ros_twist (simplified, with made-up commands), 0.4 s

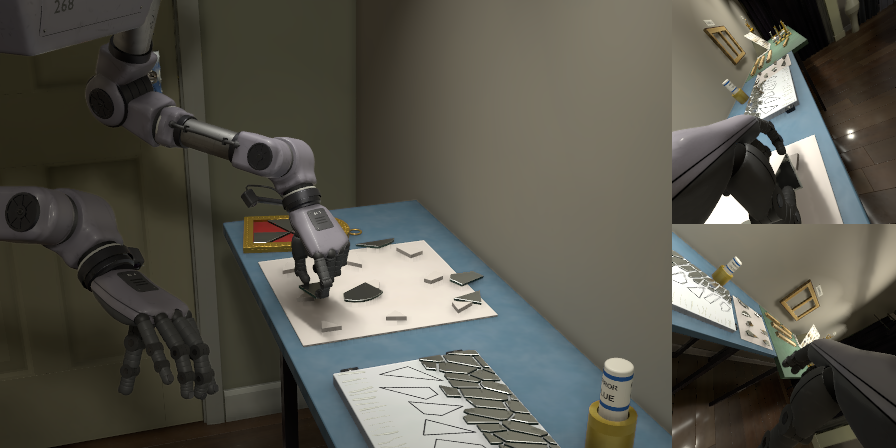R 331 -243 972, 25 -33 -91, 96 -1 27, 96, tips 15 -12 123, 26 105 124, 5 106 125, -16 106 122, -40 102 103. L 266 243 856, -1 -1 -100, -87 50 0, 26, tips 14 -19 109, 23 -74 110, 5 -45 63, -12 -43 56, -28 -40 51. Base. Camera 906 -954 1539, -41 83 -38, 90 45 -1

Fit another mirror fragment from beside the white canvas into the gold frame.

right_twist: {linear: {x: 0.000, y: 0.000, z: 0.000}, angular: {x: 0.00, y: 0.00, z: 0.00}}
right_gripper: {position: 0.096}
right_thumb: {thumb_x: 0.000, thumb_y: 0.000, thumb_z: 0.000}
right_index: {index_x: 0.000, index_y: 0.000, index_z: 0.000}
right_middle: {middle_x: 0.000, middle_y: 0.000, middle_z: 0.000}
right_ring: {ring_x: 0.000, ring_y: 0.000, ring_z: 0.000}
right_little: {little_x: 0.000, little_y: 0.000, little_z: 0.000}
left_twist: {linear: {x: -0.083, y: 0.111, z: 0.005}, angular: {x: 0.02, y: 0.00, z: 1.14}}
left_gripper: {position: 0.011}
left_thumb: {thumb_x: 0.000, thumb_y: 0.000, thumb_z: 0.000}
left_index: {index_x: 0.000, index_y: 0.000, index_z: 0.000}
left_middle: {middle_x: 0.000, middle_y: 0.000, middle_z: 0.000}
left_ring: {ring_x: 0.000, ring_y: 0.000, ring_z: 0.000}
left_little: {little_x: 0.000, little_y: 0.000, little_z: 0.000}
cmd_vel: {linear: {x: 0.000, y: 0.000}, angular: {z: 0.000}}
